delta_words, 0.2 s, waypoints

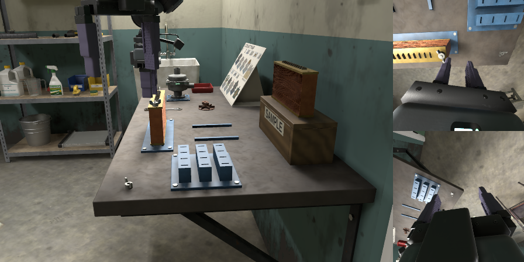R -114 60 495, 0 100 0, -73 0 -68, 94. L -137 184 883, 0 100 0, -16 -1 -99, 36. Base. Camera 374, -1 33 95, 100 2 0

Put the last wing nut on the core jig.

R right 0 L left 6 down 23 near 41 cw 9 B500500500
